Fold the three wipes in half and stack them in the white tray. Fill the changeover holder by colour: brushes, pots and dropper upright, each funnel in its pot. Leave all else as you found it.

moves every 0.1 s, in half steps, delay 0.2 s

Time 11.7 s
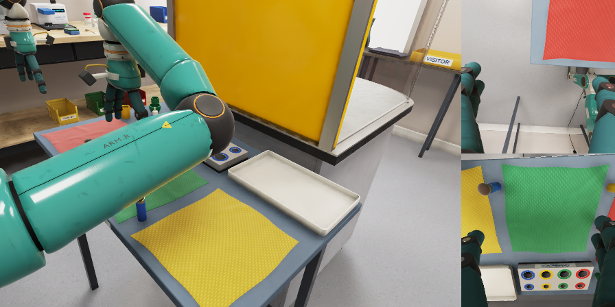C531 R454573398500600500427500569126t500425646i512574647m488574647e499547347 L360576468500600500572500430126t500575645i512426647m488426647e312507413

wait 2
L500502500499496498500
L502504499497490497500e491510505
L503508500496486495500e486518509
L504512499495480494500e483524511
L509514498494474492500e480530514
L513516497494472492500e480534519
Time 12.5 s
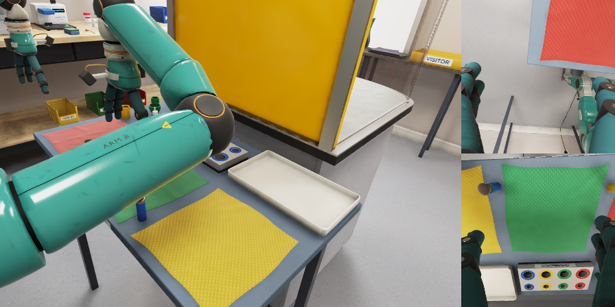C531 R454573398500600500427499569126t500425646i512574647m488574647e499547347 L361577468504600498579496439126t500575645i512426647m488426647e309510414

L520520496491468492500e481540524
L526524494488464492500e485546528
L533524493486462493500e489552533
L540522492485462494500e495554538
L551522489483460496500e506552542
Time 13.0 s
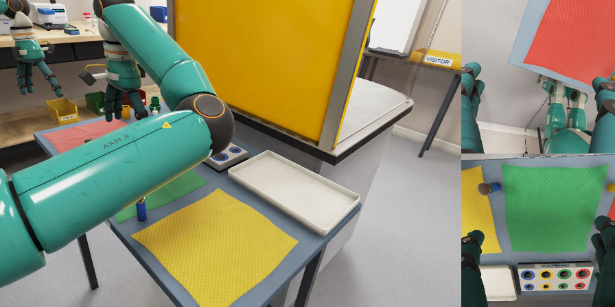C531 R454573398500600500427499569126t500425646i512574647m488574647e499547347 L366582467512599492592486464126t500575645i512426647m488426647e306519420

L558522485482460500500e516548544
L564518483481462503500e524548548
L570514481484464506500
L576508478486464509500
L576502476489464512500e553528544
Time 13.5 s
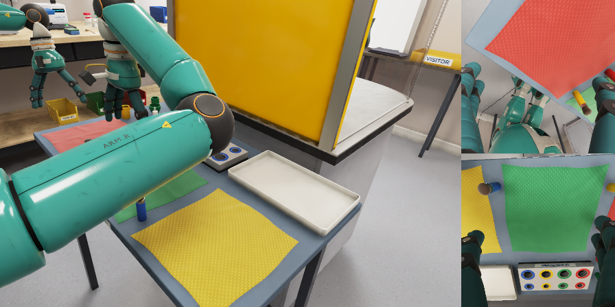C531 R454572398500600501427499569126t500425646i512574647m488574647e499547347 L381587462518597481598482502126t500575645i512426647m488426647e308533431

L576496473493466514500e557518541
L581488469497466515500e566508539
L575486468500468516500e567502533
L567480470503470513500e563494525
L561478470506470513500e564486520
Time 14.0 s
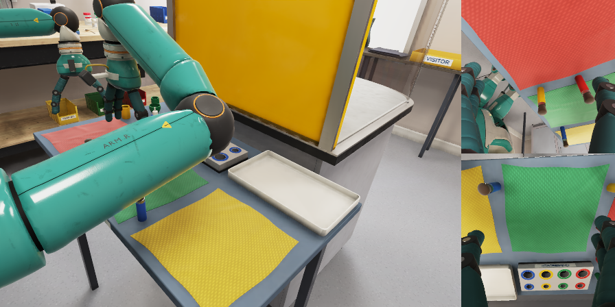C531 R454573398500600500427500569126t500425646i512574647m488574647e499547347 L404586454511597481593497536126t500575645i512426647m488426647e327540445

L555476472509472514500e565482516
L549476472510476512500e559482511
L543476477511478509500e552478506
L535478479512480508500e543474501
L529480481512482505500e536478499
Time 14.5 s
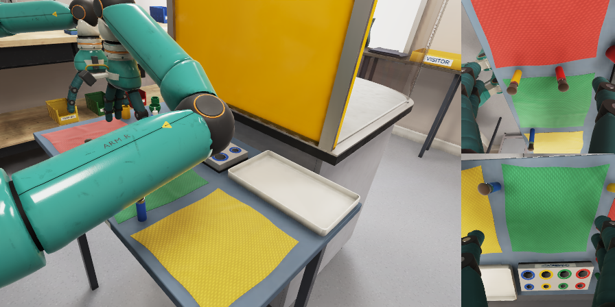C531 R454573398500600500427500569126t500425646i512574647m488574647e499547347 L417581448504599490582503557126t500575645i512426647m488426647e340536448

L523484486511486504500e530482498
L515488490507490502500
L510490494504492502500
L505496496
hold
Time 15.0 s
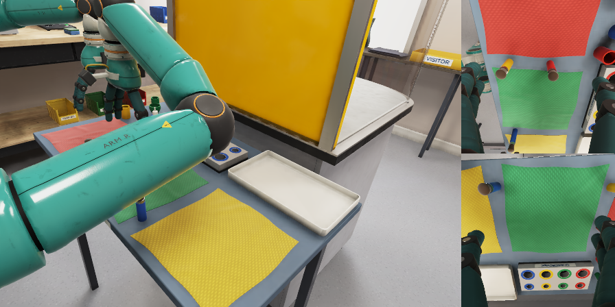C531 R454573398500600500427499569126t500425646i512574647m488574647e499547347 L423576444500600499573500568126t500575645i512426647m488426647e349531448

L500500500
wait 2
R509500498500486500500t500502501i500499501m500499501e506490492 L509500492t500498501i500502501m500502501
R519500497500472500500t500507503i500494502m500494502e515478480 L517500483t500492503i500506502m500506502
R523502496500468500500t500504500i500498500m500498500e516480479 L522500479t500496501i500502501m500502501
R520504496500468500500t500509503i500493502m500493502e516480479 L520502481t500491503i500507502m500507502
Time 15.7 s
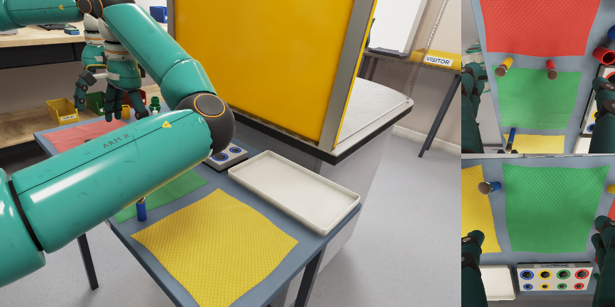C531 R455573398500600500423500563126t500426646i512573647m488573647e500545345 L425576443500600500573500569126t500574646i512427647m488427647e352530448

R519506497500466500500t500498498i500500499m500500499e513480478 L520506483t500501498i500500499m500500499
R519502497500466500500t500500498i500498499m500498499e510476481 L520502483t500500498i500506499m500506499
R519506497500468500500e509478482 L517504483i500500498m500500498
R517508496500468500500t500503499i500498499m500498499e509480482 L517506483t500498499i500502499m500502499
R517508496500468500500t500504499i500497499m500497499e509482482 L517506483t500496499i500503499m500503499
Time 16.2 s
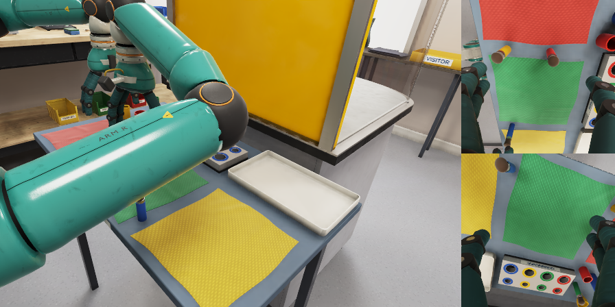C531 R460574397500600500407500536119t500431646i512568648m488568648e504539340 L430576437500600500573500569118t500569646i512434648m488434648e358530448

R517506499500468500500t500504500i500496500m500496500e507484484 L517506486t500496500
R516508497498468501500t500503500i500496500m500496500e507486484 L515508487t500496500i500504500m500504500
R516510497500468500500t500507500i500495500m500495500e506484485 L514508486t500497500i500505500m500505500
R514508498500466500500t500503500e507492486 L514506486t500497500i500505500m500505500
R513512497500466500500t500506500i500496500m500496500e508506491 L513508487t500494500i500505500m500505500
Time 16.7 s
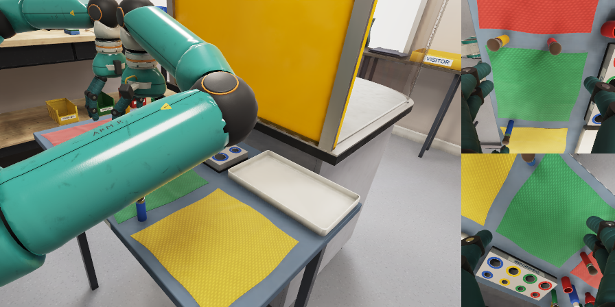C531 R465576396500600500400500506109t500436645i512563647m488563647e506535335 L435578433500600500573500569108t500564646i512438647m488438647e363530448

R512514498500468500500t500501500i500496500m500496500 L512510490t500496500i500505500m500505500
R512512498500468500500t500505500i500495500m500495500 L511510491t500494500i500505500m500505500
R510510499500468500500t500507500i500495500m500495500 L511510491500502500500t500495500i500505500m500505500
R510514499500468500500t500506500i500495500m500495500 L508510491t500494500i500505500m500505500
R509516498500468500500t500506500i500495500m500495500 L508510494t500498500i500505500m500505500
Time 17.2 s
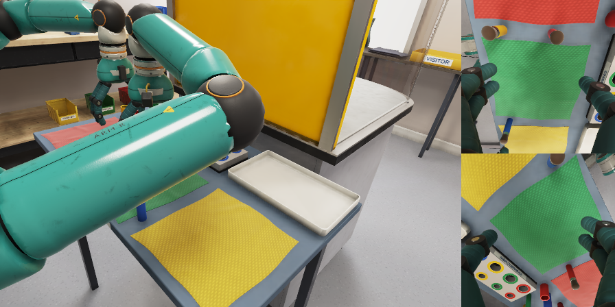C531 R468579395500600500403500474095t500443646i512556647m488556647e508537333 L438580430500600500573500568094t500557646i512446647m488446647e367531448

R506514498500466500500i500495500m500495500 L506512495t500495500i500505500m500505500
R504514499500468500500t500505500i500495500m500495500 L506512495t500498500i500505500m500505500
R506516501500468500500i500495500m500495500 L505512496t500494500i500505500m500505500
R503516500500468500500t500501500i500495500m500495500 L503512497t500497500i500505500m500505500
R502516499500470500500t500504500i500495500m500495500e502502499 L502514499t500493500i500505500m500505500
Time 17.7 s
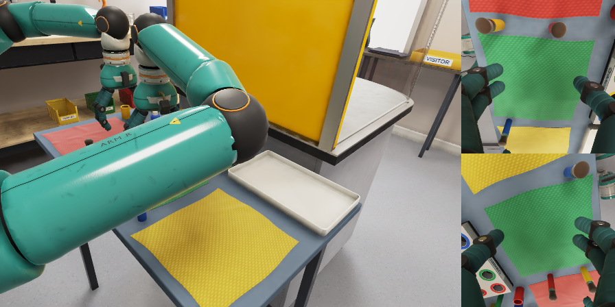C531 R470583395500600500416500446080t500451646i512549647m488549647e509541333 L440583428500600500573500568081t500551646i512453646m488453646e369532448

R500518500500480500500t500502500i500495500m500495500e503504500 L500516500t500497500i500504500m500504500
R500520500t500506500i500495500m500495500 L499518498t500497500i500504500m500504500
R500524500t500502500i500495500m500495500 L499522498t500498500i500503500m500503500
R500526500t500503500i500495500m500495500 L500524500t500496500i500504500m500504500
R500532500t500504500i500496500m500496500 L500530500t500496500
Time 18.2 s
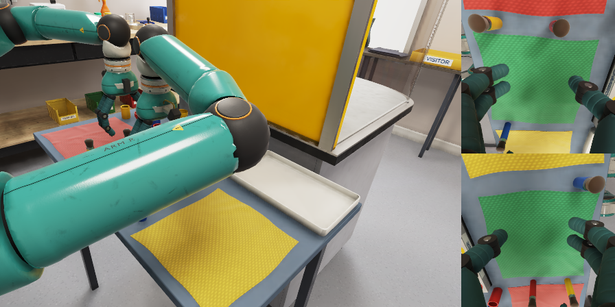C531 R471588395500600500427500432070t500455646i512542647m488542647e510543332 L440587428500600500573500568069t500545646i512459646m488459646e369533448

R500534500t500505500i500495500m500495500 L500534500t500495500i500505500m500505500
R500534500t500505500 L500536500t500495500e500510503
R500538500t500505500i500496500m500496500 L500540500t500495500i500504500m500504500e500510503
R500540500t500505500i500497500m500497500 L500540500t500495500i500503500m500503500
R502542499t500506499i500495499m500495499 L500542500t500493499i500505499m500505499
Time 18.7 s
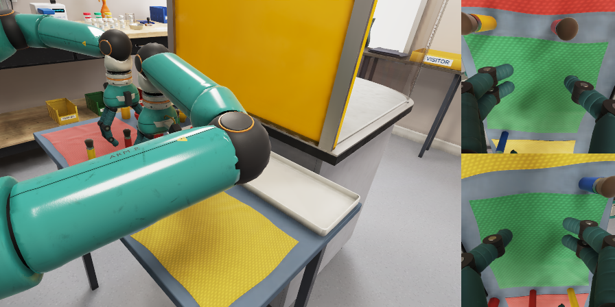C531 R471596395500600500427500432058t500461646i512536647m488536647e511548332 L440596428500600500573500568058t500539646i512464647m488464647e369537449

R500540500t500503500i500497500m500497500 L500542500t500485497i500512498m500512498
R499538498t500506499i500495499m500495499 L500538500t500497500i500502500m500502500
R500524500t500513497i500490498m500490498 L500524500t500491498i500507499m500507499
Rt500500501i500500501m500500501 L500508500t500505501i500496501m500496501
Rt500496501i500503501m500503501
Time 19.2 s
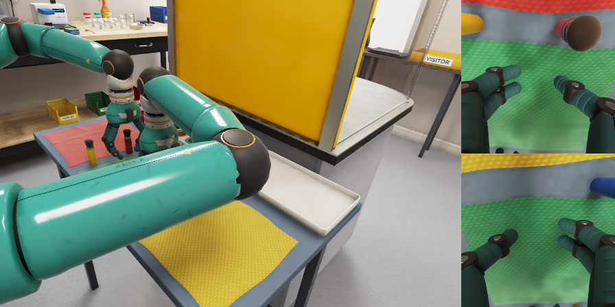C531 R471608395500600500427500432043t500469645i512530646m488530646e511555332 L440608428500600500573500568038t500528644i512472646m488472646e370542450

hold
R500500500 L500502500t500503501
R500506500 L500506500
R500512500 L499512498
R500516500 L499516498
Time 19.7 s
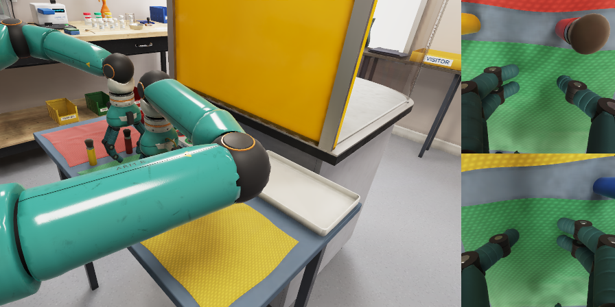C531 R471608395500600500427500432045t500468645i512530647m488530647e511555332 L440608428500600500573500568045t500531645i512470646m488470646e370542450

R500516500 L500516500
R500516500 L500514500
R499514498 L500514500
R500508500
R500502500
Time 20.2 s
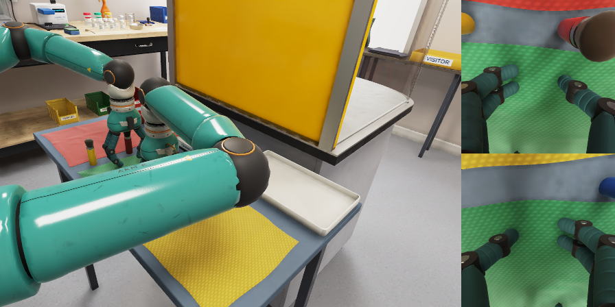C531 R471612395500600500427500432045t500468645i512531647m488531647e511557332 L440612428500600500573500568046t500532646i512469646m488469646e370544450

Re500492500 L500500500
R500500500
hold
hold
R500504500 L500504500
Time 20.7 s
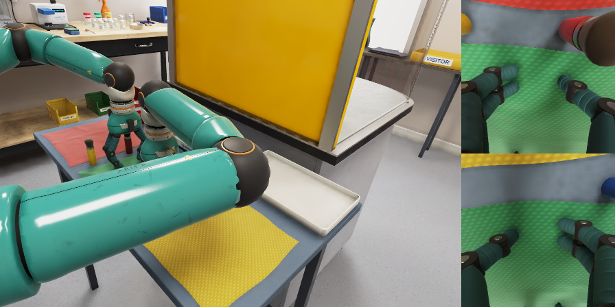C531 R471613395500600500427500432045t500468645i512531647m488531647e512556332 L440613428500600500573500568046t500532646i512469646m488469646e370544450

R500506500 L500506500
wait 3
R500504500
R500506500
hold
hold
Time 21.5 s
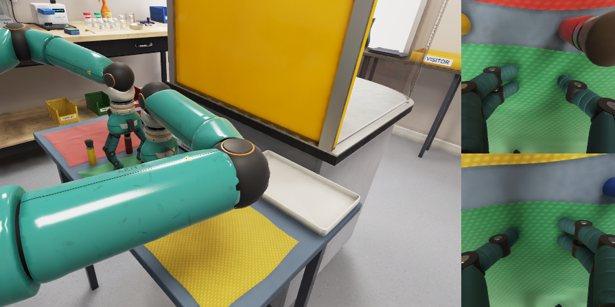C531 R471614395500600500427500432045t500468645i512531646m488531646e512557332 L440613428500600500573500568046t500532646i512469646m488469646e370544450

Rt500502500i500498500m500499500 Lt500498499i500501500m500501500
Rt500507499i500495499m500495499 Lt500493499i500504500m500504500
Rt500511498i500492499m500492499 Lt500489498i500508499m500508499
Rt500512497i500491498m500491498 Lt500490498i500508499m500508499
Rt500509498i500492499m500493499 Lt500493499i500508499m500508499
Rt500503500 Lt500506502i500500501m500498501
Rt500500501i500496500m500498501 Lt500506502i500501501m500498501
Rt500498501i500498500m500501501 Lm500497501
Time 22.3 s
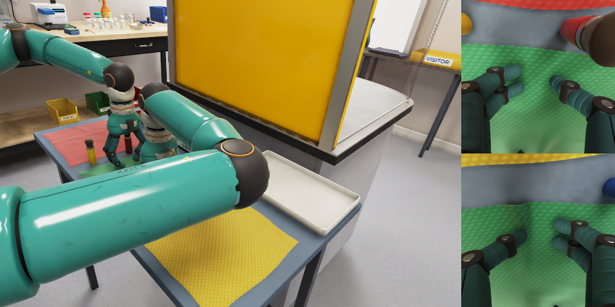C531 R470614395500600500427500432026t500480643i512524645m488522645e511557332 L440613428500600500573500568028t500521644i512473646m488477646e370545450

Rt500496501i500499501m500502501 Lt500501500i500503500m500500501
Rt500495502i500500501m500503501 Lt500497500m500502500
Ri500500501m500503501 Lt500494499i500505499m500504499
Ri500500501m500504501 Lt500492498i500507498m500506498
Rt500500501i500498501m500501501 Lt500492498i500508498m500507498
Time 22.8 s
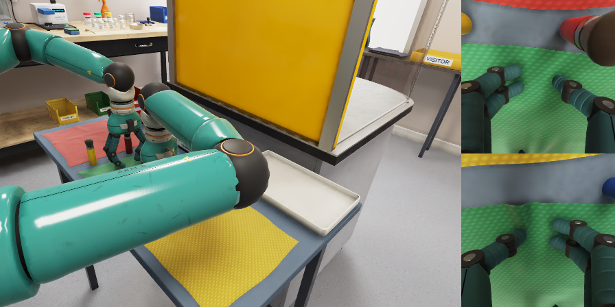C531 R470614395500600500427500432030t500476645i512524646m488522646e511557332 L440613428500600500573500568033t500524645i512473647m488476647e370544450

Rt500503499i500498500m500498500 Lt500493498i500508499m500506499
Rt500507498i500495499m500495499 Lt500496500
Rt500508498i500494499m500494499 Lt500500501i500504500m500501500
Ri500494499 Li500503500m500500501
Rt500506499i500492499m500495499 Lt500503501i500502500m500498501
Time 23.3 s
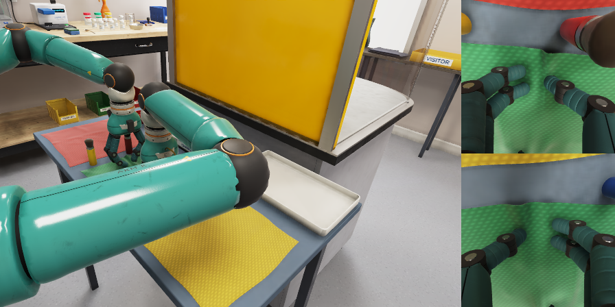C531 R470614395500600500427500432025t500480644i512524646m488521646e511557332 L440613428500600500573500568016t500515643i512478646m488484645e370545450

Rt500505498i500491498m500495499 Lt500505502i500502501m500497502
Rt500504499
Rt500503500i500493499m500496500 Lt500502501i500503501m500500501
Rt500502500 Lt500498500i500501500m500501500
Rt500501500i500498500 Lt500493498i500506499m500505499
